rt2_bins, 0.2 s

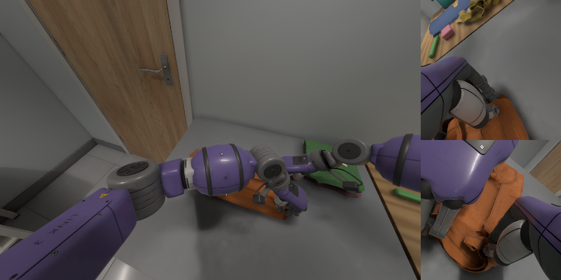R 359 -321 802, 0 0 -100, 51 86 -1, 0, tips 16 46 122, 16 57 126, 4 53 124, -12 50 121. L 270 -269 802, 0 -1 -100, 51 86 -1, 0, tips 17 -43 122, 22 -59 126, 4 -57 125, -13 -53 122. Base. Head -11 47. Camera 174 -16 1282, 67 -13 -73, -20 -98 0

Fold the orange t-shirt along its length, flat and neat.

0 128 129 138 125 130 128 255 128 128 128 128 128 128 128 128 128 128 128 128 129 128 137 126 130 128 255 128 128 128 128 128 128 128 128 128 128 128 128 128 128 128 128 128
